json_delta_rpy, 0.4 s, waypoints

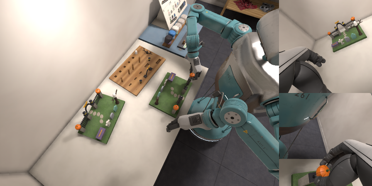R 352 -110 136, 0 1 -100, -19 98 1, 25, tips 15 26 124, 22 65 125, 4 66 125. L 548 256 323, 0 0 -100, -100 0 0, 96, tips 15 12 123, 21 -106 124, 4 -106 125. Base. Camera 729 392 941, -2 -45 -89, -100 9 -2

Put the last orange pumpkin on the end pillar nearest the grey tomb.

{"right": {"position": {"x": -1.1, "y": -2.2, "z": -2.9}, "rotation": {"roll": -1.7, "pitch": -0.2, "yaw": -0.1}, "grip": 0.10, "thumb": {"thumb_x": 0.9, "thumb_y": 14.4, "thumb_z": -3.8}, "index": {"index_x": -0.7, "index_y": -9.1, "index_z": -2.5}, "middle": {"middle_x": 0.3, "middle_y": -6.5, "middle_z": -2.0}}, "left": {"position": {"x": 0.0, "y": 0.1, "z": 0.0}}, "base": {"forward": 0.1, "left": 0.2, "turn_left": 0.0}}
